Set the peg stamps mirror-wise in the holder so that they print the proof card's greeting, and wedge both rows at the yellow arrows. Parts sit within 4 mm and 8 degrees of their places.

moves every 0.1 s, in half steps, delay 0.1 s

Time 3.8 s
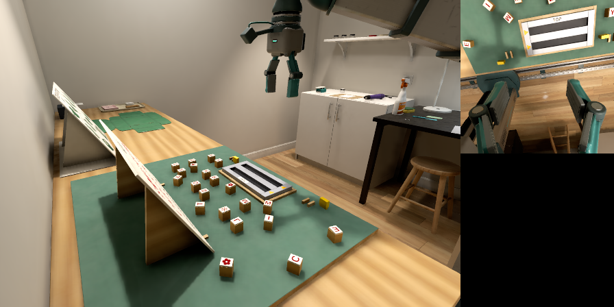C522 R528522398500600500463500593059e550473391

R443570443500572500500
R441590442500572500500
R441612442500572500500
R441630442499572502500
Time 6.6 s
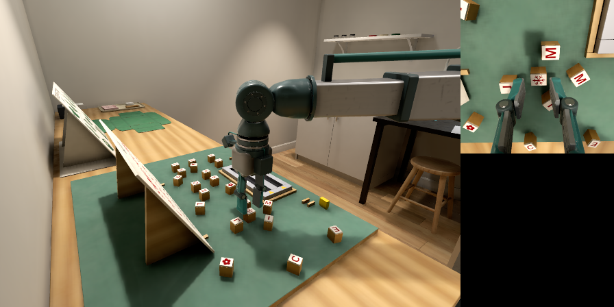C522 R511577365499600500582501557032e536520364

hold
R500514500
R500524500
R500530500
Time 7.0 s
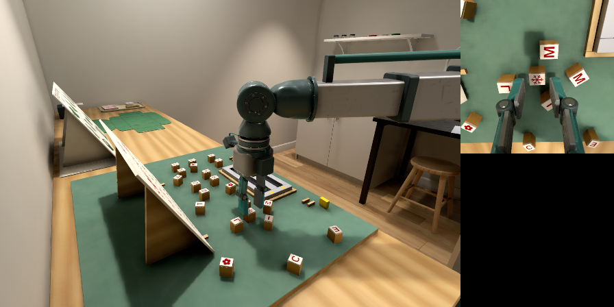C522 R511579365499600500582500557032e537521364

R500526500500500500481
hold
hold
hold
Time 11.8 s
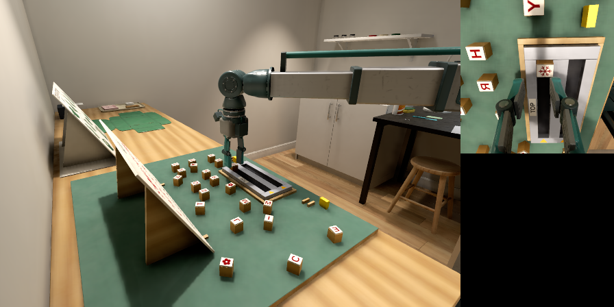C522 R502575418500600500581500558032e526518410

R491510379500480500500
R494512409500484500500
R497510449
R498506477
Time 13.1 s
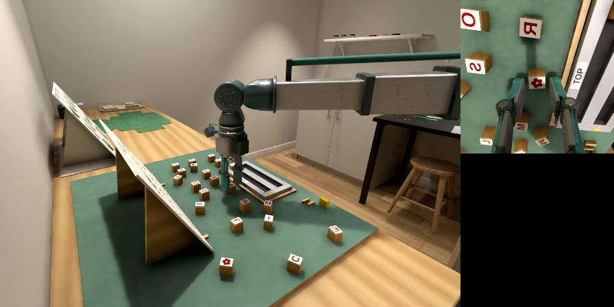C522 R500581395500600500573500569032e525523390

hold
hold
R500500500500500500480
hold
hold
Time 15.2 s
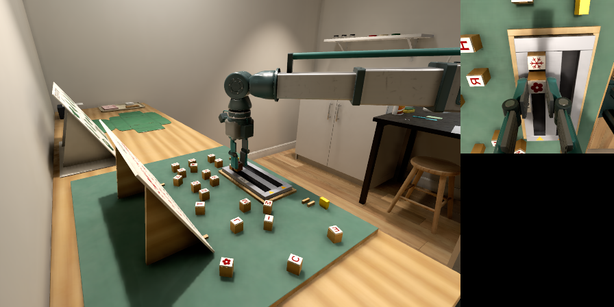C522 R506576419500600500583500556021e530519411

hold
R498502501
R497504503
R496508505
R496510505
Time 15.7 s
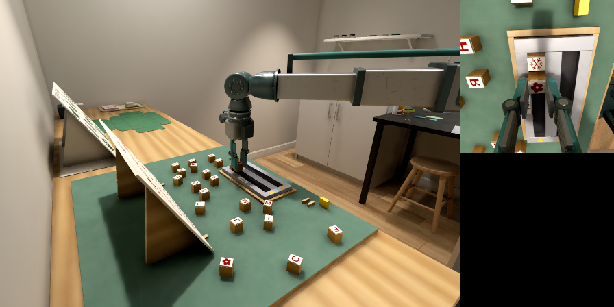C522 R506577419500600500583500556021e530520411

R497512503
R497514503
R497514503
R497512503
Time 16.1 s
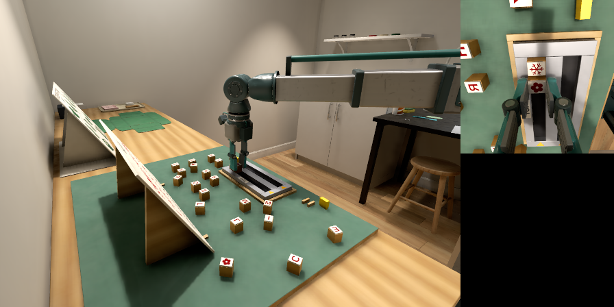C522 R505579420500600500583500556021e529521412

R499508502500500500511
R499504502
R500502500
hold
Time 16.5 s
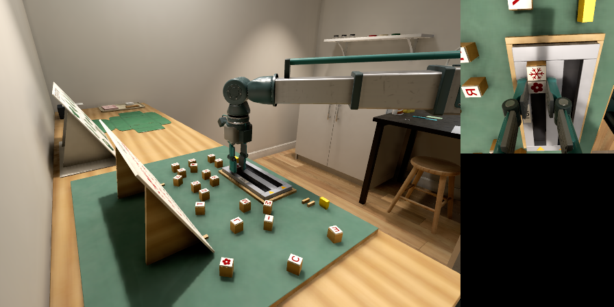C522 R505580420500600500583500556025e529522412

hold
hold
R500482500
R501466498
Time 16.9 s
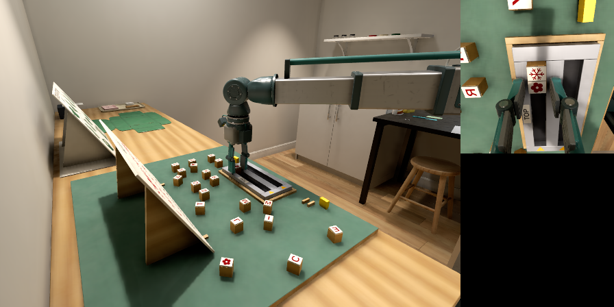C522 R505580420500600500583500556032e529522412

R507458483500494500500
R514464462500484500500
R525478424500470500500
R536488390500456500500
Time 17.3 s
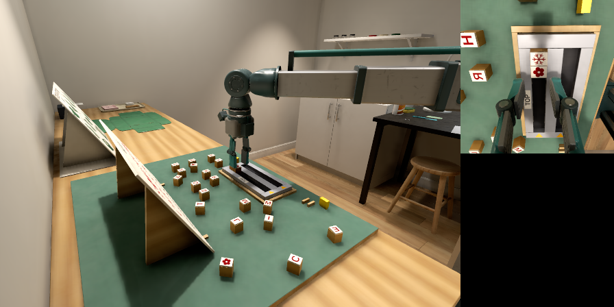C522 R507574415500600500579500562032e531517407

R547496364500446500500
R553500351500442500500
R554508349500440500500
R550514356499444498500
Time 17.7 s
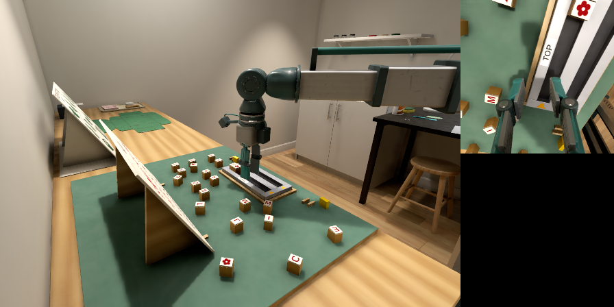C522 R514573394499600500559500581032e538516392

R540520382499454498500
R529522417498466499500
R517518453
hold
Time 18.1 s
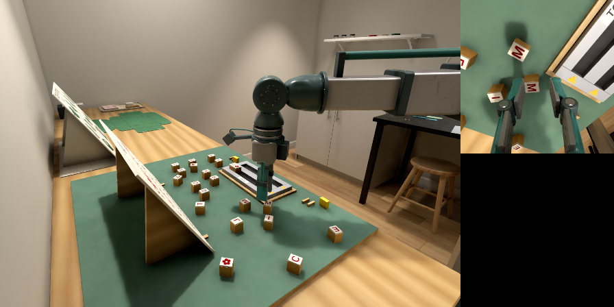C522 R521576376500600500536500593032e545519374

R502504492
hold
hold
R500512500
R500524500
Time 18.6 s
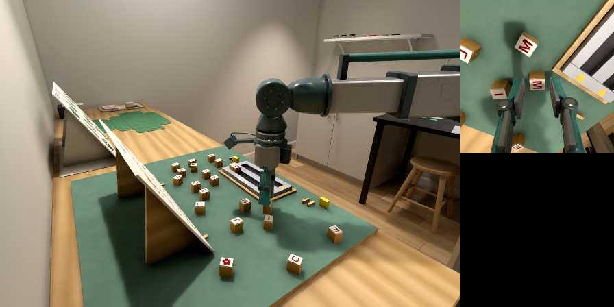C522 R521577374500600500535500594032e546520372

R500530500
R500526500500500500480
R500516500
hold
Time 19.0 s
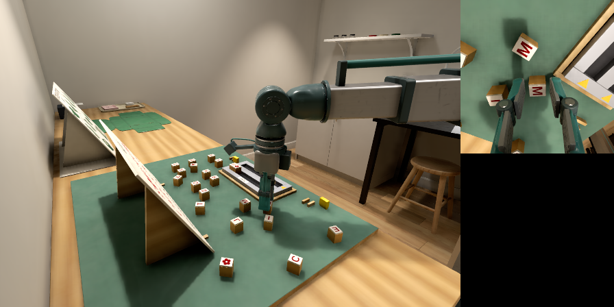C522 R521582374500600500535500594032e546524372

hold
hold
hold
R499498502500498500500
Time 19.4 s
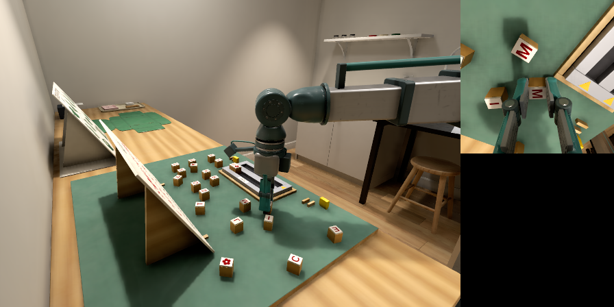C522 R521582374500600500535500594021e546524372

R498482508500486500500
R495464519500468500500
R488456536500436500500
R484458552500406500500
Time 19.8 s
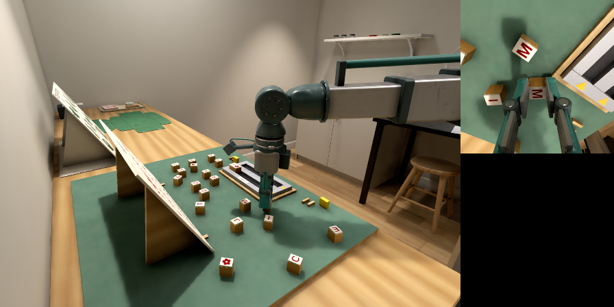C522 R521579376500600500524500597021e545520374

R480472565500384500500
R478486573502374501500
R478496575502368501500
R477500577502366501500
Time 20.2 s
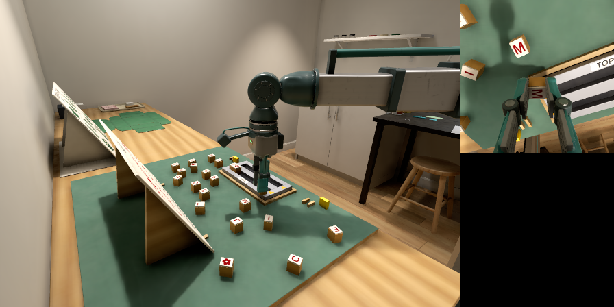C522 R518575385500600499470501595021e543517381

R478500575500366500500
R477500577500366500500
R478500575500364500500
R478500575502364501500
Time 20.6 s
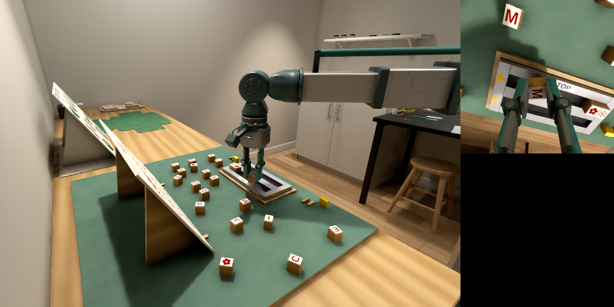C522 R514574399500600499408500539021e537517395

R478502573502368501500
R479506569500376500500
R483510555500400500500
R487512540500428500500
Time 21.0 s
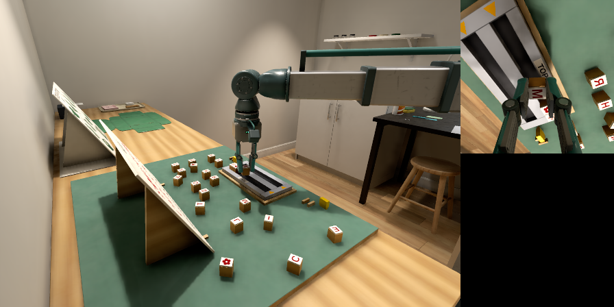C522 R510575410500600500403500475021e534518403

R492510523502458501500
hold
R499502504500492500500
hold
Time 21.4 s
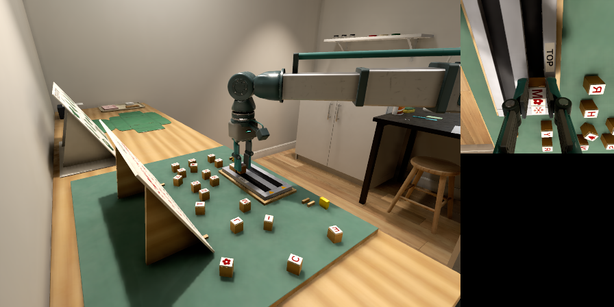C522 R509576415500600500416500445021e532519407

hold
hold
R499502502
R499504504
R498508506
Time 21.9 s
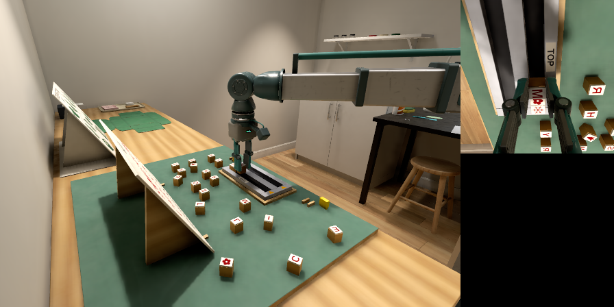C522 R509576415500600500417500444021e532519407

R496510505
R496512505
R497514503
R497514503
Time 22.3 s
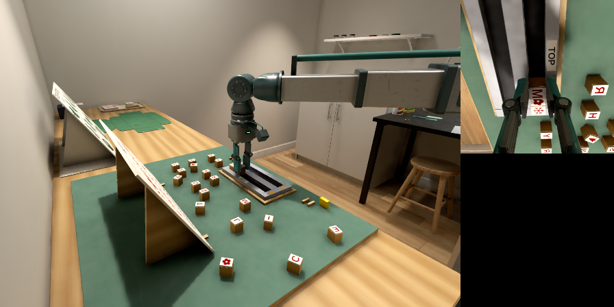C522 R508578416500600500417500444021e532521408

R499512504
R499508502500500500511
hold
hold
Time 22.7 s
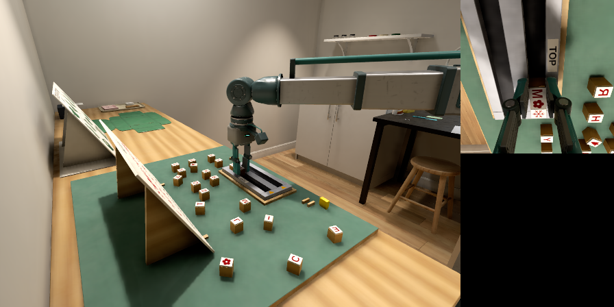C522 R508580416500600500417500445021e531522409

hold
hold
hold
R501480496500502500500
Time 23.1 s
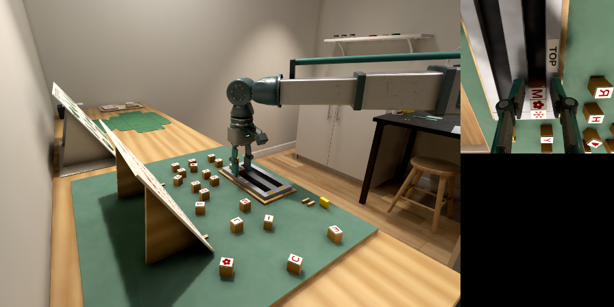C522 R508580416500600500417500444032e531522409

R507460489500508500500
R524444465500528500500
R542446437500550500500
R563462405500576500500
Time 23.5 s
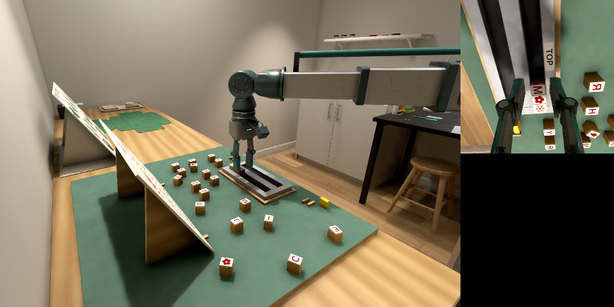C522 R510574413500600500412500452032e533518407

R577480384500592500500
R585494372500602500500
R588498368500608500500
R588500366500610500500
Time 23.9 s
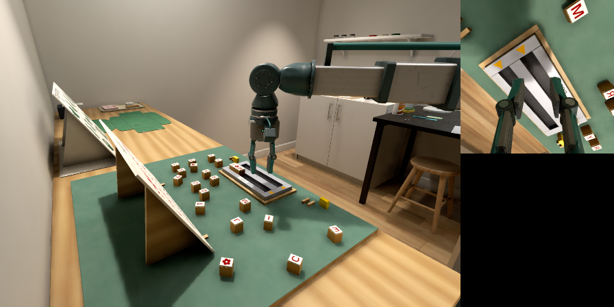C522 R524570392500600500400500509032e549514386

R588500366500610500500
R588500366498608499500
R588504366498608499500
R587516370498606499500
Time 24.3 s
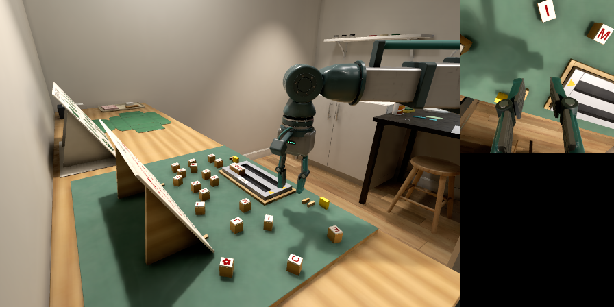C522 R537570372500600500420500560032e560514372

R581530377500600500500
R566538402500582500500
R549536428498560499500
R528524460498534499500
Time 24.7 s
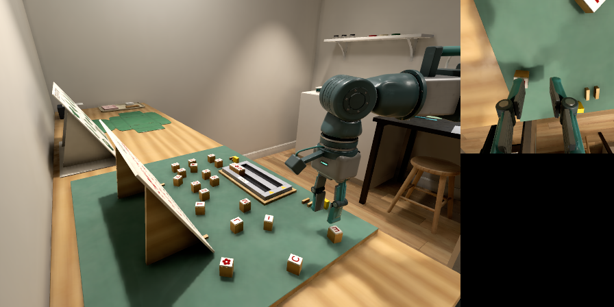C522 R550575353500600501461499592032e574517355

R512512480498516499500
hold
hold
hold
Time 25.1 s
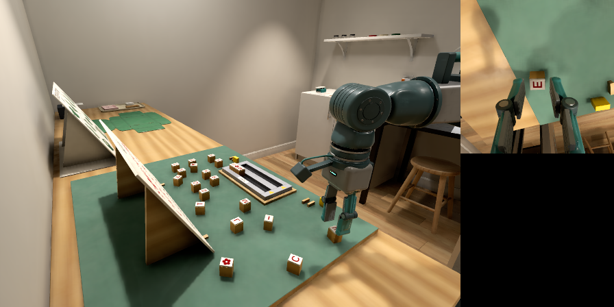C522 R552577349500600500472500596032e577519351

hold
R499514502
R499526502
R500530500
R500526500500500500480
hold
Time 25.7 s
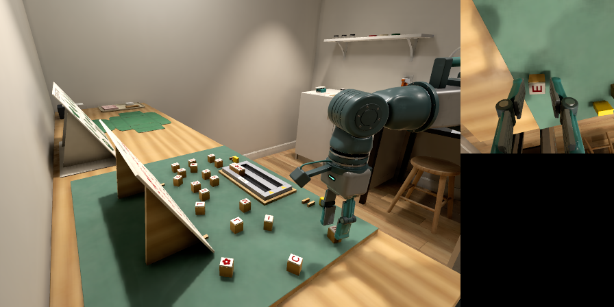C522 R552581349500600500472500596032e577523351

hold
R500502500
hold
hold
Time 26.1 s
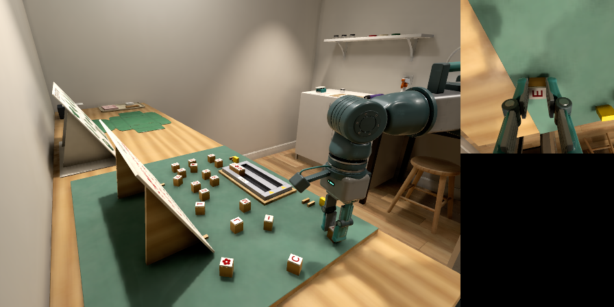C522 R552582349500600500472500596021e577523351

R499498502500498500500
R492482514500488500500
R479466530500474500500
R461460560500450500500
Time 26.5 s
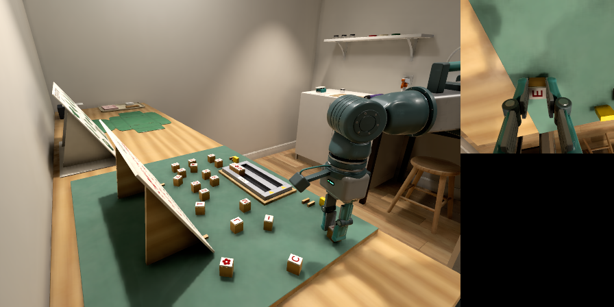C522 R552582350500600500470500595021e577523352

R443468586500426500500
R429480607500408500500
R422490618500398500500
R419496623502394501500
